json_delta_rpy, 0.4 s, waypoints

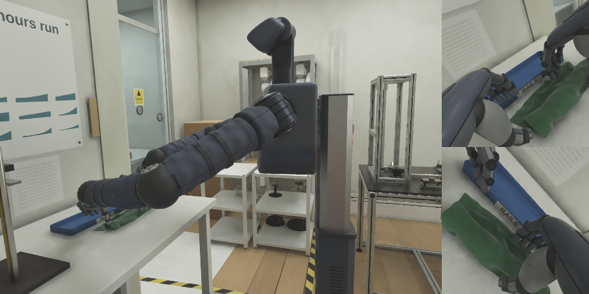R 629 33 41, 3 0 -100, 99 10 3, 58, tips 15 10 125, 21 83 125, 4 83 125, -13 84 121, -28 86 110. L 653 164 60, 8 -47 -88, -80 50 -34, 58, tips 16 -11 125, 21 -83 126, 4 -83 125, -13 -84 121, -28 -86 109. Base. Camera 1 976 421, 26 -95 -14, -97 -26 -4

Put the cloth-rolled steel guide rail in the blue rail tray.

{"right": {"position": {"x": -5.7, "y": -42.1, "z": 21.0}, "rotation": {"roll": -0.1, "pitch": -0.1, "yaw": 3.7}, "thumb": {"thumb_x": 0.0, "thumb_y": 0.5, "thumb_z": -0.3}, "index": {"index_x": 0.0, "index_y": -0.1, "index_z": 0.0}, "middle": {"middle_x": 0.1, "middle_y": 0.0, "middle_z": -0.2}, "ring": {"ring_x": 0.0, "ring_y": 0.1, "ring_z": 0.0}, "little": {"little_x": 0.8, "little_y": 0.1, "little_z": -0.3}}, "left": {"position": {"x": -9.6, "y": -25.1, "z": 2.7}, "rotation": {"roll": 14.6, "pitch": 2.4, "yaw": 5.8}, "thumb": {"thumb_x": 0.3, "thumb_y": 0.5, "thumb_z": 0.0}, "index": {"index_x": -0.1, "index_y": 0.3, "index_z": 0.0}, "middle": {"middle_x": 0.0, "middle_y": -0.2, "middle_z": 0.0}, "ring": {"ring_x": 0.0, "ring_y": -0.2, "ring_z": 0.0}, "little": {"little_x": 0.8, "little_y": 0.8, "little_z": -0.1}}}
